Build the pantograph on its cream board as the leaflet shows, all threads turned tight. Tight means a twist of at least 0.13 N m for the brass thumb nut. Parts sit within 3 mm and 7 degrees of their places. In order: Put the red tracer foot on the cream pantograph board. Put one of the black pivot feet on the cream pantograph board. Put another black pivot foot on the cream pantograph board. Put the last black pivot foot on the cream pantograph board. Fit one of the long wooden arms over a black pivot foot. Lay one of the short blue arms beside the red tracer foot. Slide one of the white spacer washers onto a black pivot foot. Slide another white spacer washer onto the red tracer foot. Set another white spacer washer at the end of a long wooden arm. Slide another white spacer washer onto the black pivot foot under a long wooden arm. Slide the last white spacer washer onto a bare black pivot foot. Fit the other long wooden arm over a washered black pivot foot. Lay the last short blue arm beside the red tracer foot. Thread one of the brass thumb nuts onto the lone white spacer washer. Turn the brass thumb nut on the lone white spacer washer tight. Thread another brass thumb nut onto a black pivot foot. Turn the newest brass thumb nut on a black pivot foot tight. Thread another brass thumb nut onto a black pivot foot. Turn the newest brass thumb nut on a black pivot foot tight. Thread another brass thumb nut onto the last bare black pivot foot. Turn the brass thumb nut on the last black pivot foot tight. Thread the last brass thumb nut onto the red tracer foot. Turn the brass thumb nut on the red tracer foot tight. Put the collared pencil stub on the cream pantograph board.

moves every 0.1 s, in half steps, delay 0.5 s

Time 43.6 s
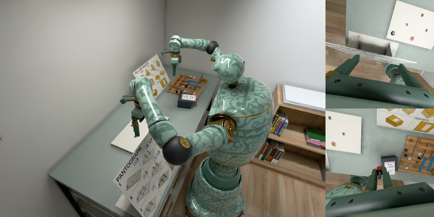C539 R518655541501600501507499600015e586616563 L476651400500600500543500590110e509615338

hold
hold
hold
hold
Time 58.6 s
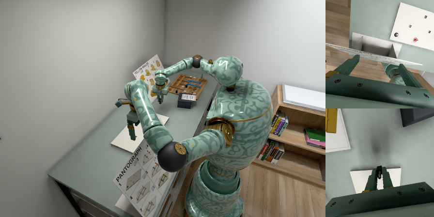C539 R492710522500600500595500470015e557637549 L474651396500600500543500590110e506615335

R455524441501508502500
R471514463501504502500
R487506487501502502500
hold
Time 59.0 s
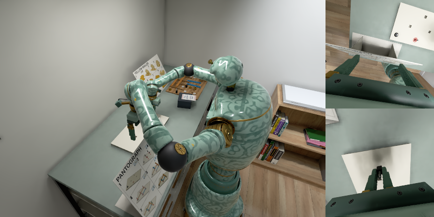C539 R478718502500600500592500461015e543645531 L474651396500600500543500590110e506615335

hold
hold
R501504502
R501508502
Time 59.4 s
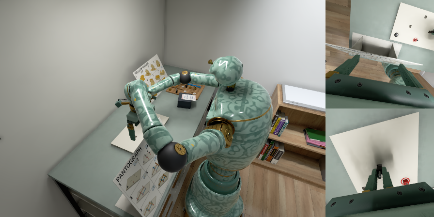C539 R471722493499600500590501457015e537649519 L474651396500600500543500590110e506615335

R503514501
R502516499
R499514498
R499508498
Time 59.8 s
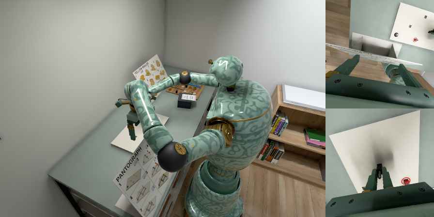C539 R471722494499600500590501457015e537650519 L474651396500600500543500590110e506615335

R502504499
R505502503
R501502504
R499500503
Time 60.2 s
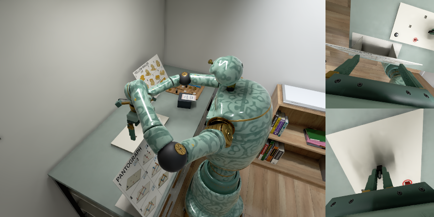C539 R471726494499600500590501457015e537652518 L474651396500600500543500590110e506615335

hold
R500502500
R500508500
R500510500
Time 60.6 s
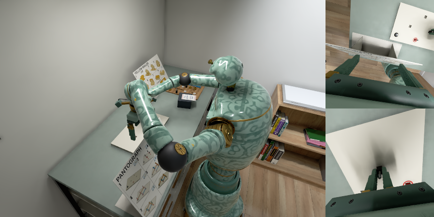C539 R471726494499600500590501457015e537652519 L474651396500600500543500590110e506615335

R500508500
R502506499
R502504499500500500500
hold
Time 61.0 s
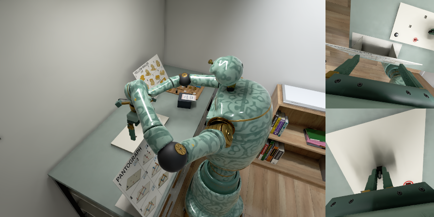C539 R471727494499600500590501457015e537653518 L474651396500600500543500590110e506615335

hold
R500500500500500500515
hold
hold
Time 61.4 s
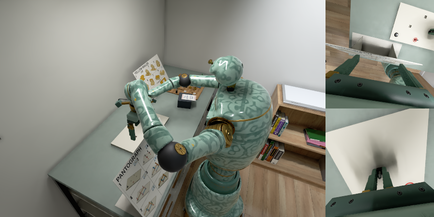C539 R471729494499600500590501457015e537654518 L474651396500600500543500590110e506615335

R502500499
R502492499
R502478499
R503450503
R508422510
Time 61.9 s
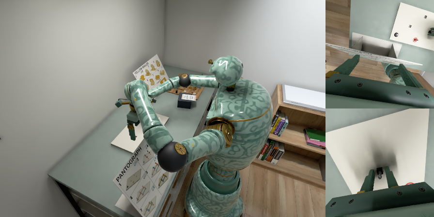C539 R471729494499600500590501457030e537654518 L474651396500600500543500590110e506615335

R520408527500502500500
R536410551
R552432573499504498500
R564460590499504498500
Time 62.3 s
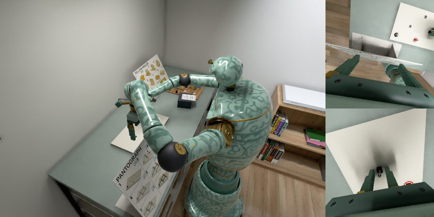C539 R472724494499600500590501457030e537651519 L474651396500600500543500590110e506615335

R568482597499504498500
R570494601499504498500
R570500601
R570500601502504499500
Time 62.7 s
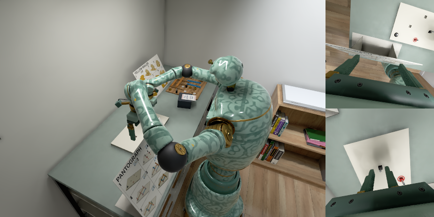C539 R478707503499600500590501456030e544638532 L474651396500600500543500590110e506615335

R571500599502504499500
R571500599499504498500
R569500599499504498500
R568500597500504500500
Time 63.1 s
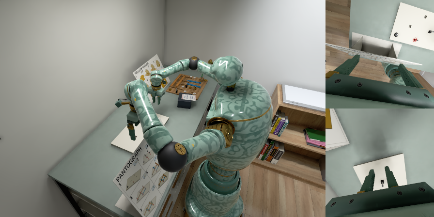C539 R492705524500600500588500453030e559636550 L474651396500600500543500590110e506615335

R569500599502504499500e578498533
R568500597501504497500e571496525
R568500597499504498500e572496520
R571502599500504500500
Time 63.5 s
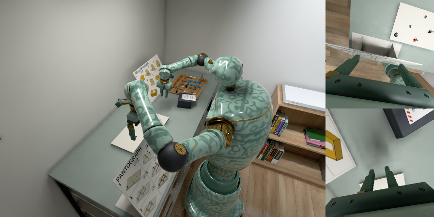C539 R506704545500600500587500451030e576635562 L474651396500600500543500590110e507615335

R569502599502504499500
R569508599502506499500
R566514598
R566522598500504500500
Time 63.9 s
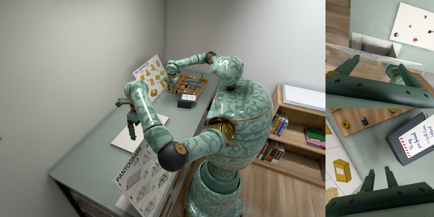C539 R521705565500600500586500448030e592635568 L474651396500600500543500590110e507615335

R568526597500504500500
R568530597502504499500
R568528595502504499500
R562526591502504499500
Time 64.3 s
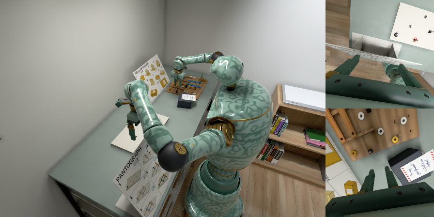C539 R535706586500600500584500445030e605637571 L474651396500600500543500590110e507615335

R550520574502504499500
R534514550
R518506528
R506502513
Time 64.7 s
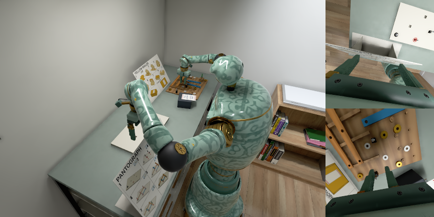C539 R550712607500600500582500443030e611641571 L474651396500600500543500590110e507615335

R501500502
hold
hold
R502504499
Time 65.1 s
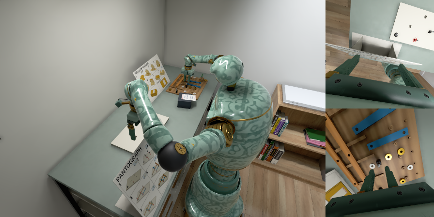C539 R558716619501600501581500442030e610643571 L474651396500600500543500590110e507615335

R502512499
R500526500500498500500
R497536499500496500500
R500540500
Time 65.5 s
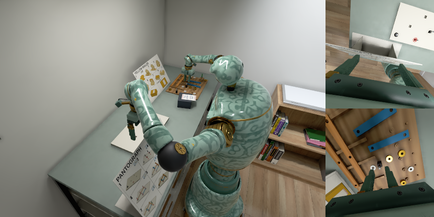C539 R558716619501600501581500442030e610643571 L474651396500600500543500590110e507615335

R502540499
R502530499
R500518500
hold
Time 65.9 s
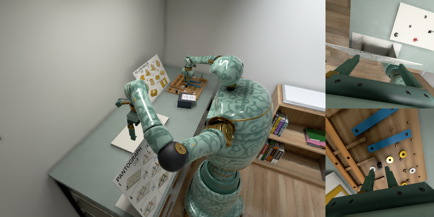C539 R558721619501600501582500443030e608645571 L474651396500600500543500590110e507615335

hold
hold
R502500499500500500470
hold
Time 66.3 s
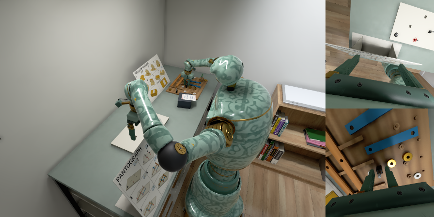C539 R558727619501600501582500443030e607648571 L474651396500600500543500590110e507615335

hold
hold
hold
hold
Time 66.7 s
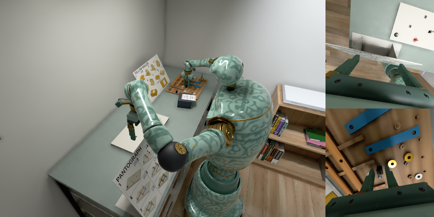C539 R558728619501600501582500443015e606648571 L474651396500600500543500590110e507615335

R498484494500498500500
R493464485e513474500
R482432464500494500500
R471410440500490500500
R463402422498488501500
R458404413497486499500
R455404410497486499500
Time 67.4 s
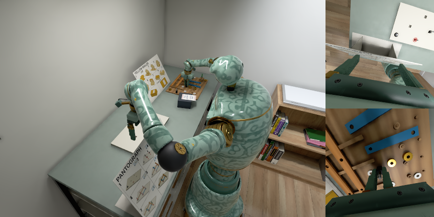C539 R557725618501600501583500444015e608646571 L474651396500600500543500590110e506615335

R454402408499486498500
R455404410500486500500
R454402408498484501500
R454404408497486499500
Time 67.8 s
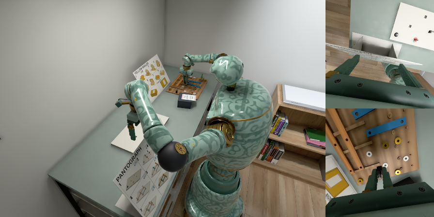C539 R550706603500600501587500451015e614638571 L474651396500600500543500590110e507615335

R454402406497486499500e460446486
R454404408498486501500e454440482
R454404406500484500500e450440477
R452414402500484500500
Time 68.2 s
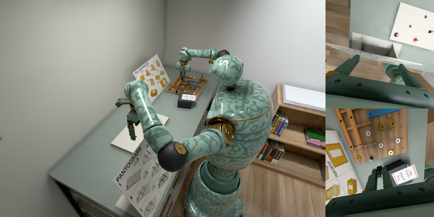C539 R540686585500600501592500460015e611631570 L474651396500600500543500590110e507615335

R449428397498484501500
R449456399498484501500
R453480404498484501500
R465494427498488501500
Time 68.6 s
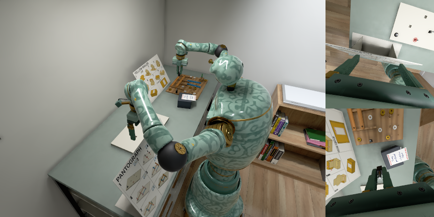C539 R530666566500600501595500470015e602619566 L474651396500600500543500590110e506615335

R476498453498492501500
R489500479
hold
R502500499
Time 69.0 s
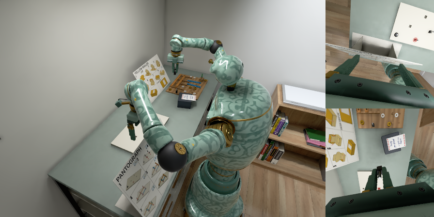C539 R520656544500600501598500481015e589612560 L474651396500600500543500590110e506615335

hold
B500501500
B502506500
B504514500
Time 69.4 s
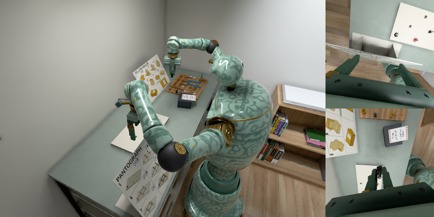C539 R516655538500600500599500485015e585611559 L474651396500600500543500590110e506615335

B505516500
R496498495502500499500
hold
B500501499
R506500504 B501502499
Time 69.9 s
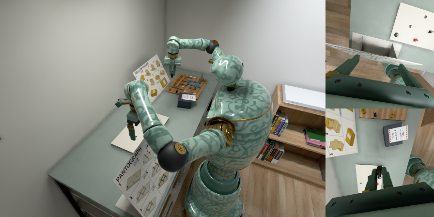C539 R516655537500600500599500484015e583611557 L474651395500600500543500590110e505615333

B501503500
B501505501
B502506500
B502506499
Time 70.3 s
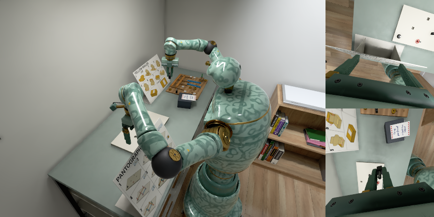C539 R513655534500600501599500485015e582611554 L471651392500600500543500590110e503615331

B502507500
B502508500
B503509500
B503509500
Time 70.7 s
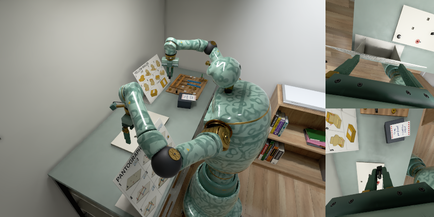C539 R512656533500600500599500484015e580611553 L469651391500600500543500590110e502615329

B503510500
B503510499
B503510499
B503510500
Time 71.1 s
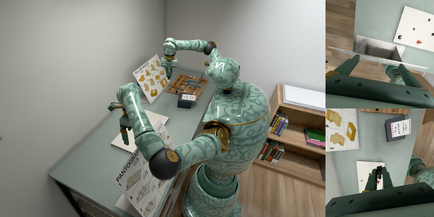C539 R510655531500600500599500484015e578611551 L467651389500600500543500590110e499615327

B504511500
B504511500
B503510500
B503510500
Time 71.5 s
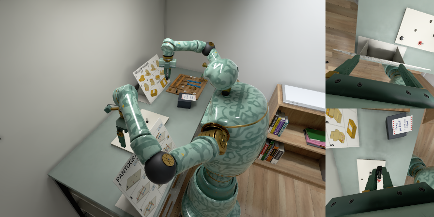C539 R507655528500600500599500484015e575611547 L464651386500600500543500590110e496615324

B503510500
B503510500
B503509500
B503508499
